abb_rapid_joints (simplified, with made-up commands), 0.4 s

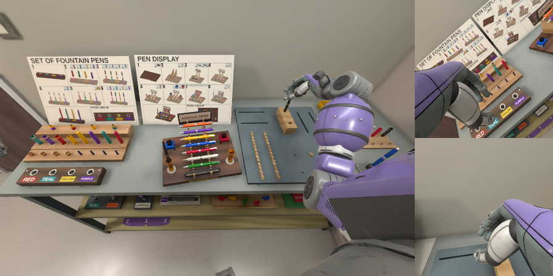R joints 32 25 41 89 35 -71 14, 502 -520 201, 49 35 -80, 70 -70 13, 24, tips 15 27 124, 24 67 125, 6 66 125, -10 40 66. L joints 96 80 -84 98 98 -53 -15, 472 366 267, 0 0 -100, -86 50 0, 28, tips 15 -25 124, 24 -68 125, 6 -68 125, -10 -40 66. Torso joints 518. Base. Head -21 50. Camera 100 -28 590, 60 -23 -77, -36 -93 0
T_ROB_R: MoveAbsJ [31.6,24.6,40.6,88.9,34.6,-70.7,14.4], v10, fine, tool0;
T_ROB_R: g_MoveTo 24.4;
T_ROB_R: Set_thumb [15.0,27.2,124.4];
T_ROB_R: Set_index [23.6,66.6,125.2];
T_ROB_R: Set_middle [6.3,66.5,125.3];
T_ROB_R: Set_ring [-10.0,40.5,66.4];
T_ROB_L: MoveAbsJ [95.7,79.7,-84.1,98.0,97.7,-53.4,-15.0], v10, fine, tool0;
T_ROB_L: g_MoveTo 28.3;
T_ROB_L: Set_thumb [14.8,-25.0,124.4];
T_ROB_L: Set_index [23.8,-68.4,125.4];
T_ROB_L: Set_middle [6.0,-68.1,125.3];
T_ROB_L: Set_ring [-10.2,-40.1,66.5];
Set_torso [518.4];
Set_base [0.0,0.0,0.0];
Set_head [-21.0,50.0];

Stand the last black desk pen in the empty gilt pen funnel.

T_ROB_R: MoveAbsJ [37.3,29.4,47.2,67.5,33.8,-60.6,16.9], v300, fine, tool0;
T_ROB_R: Set_thumb [15.1,27.0,124.4];
T_ROB_R: Set_index [23.8,66.3,125.4];
T_ROB_R: Set_middle [7.0,66.9,125.4];
T_ROB_L: Set_thumb [14.9,-24.9,124.4];
T_ROB_L: Set_index [23.8,-68.3,124.6];
T_ROB_L: Set_middle [6.0,-68.2,125.4];
T_ROB_L: Set_ring [-10.2,-40.1,66.6];
Set_head [-21.0,49.9];
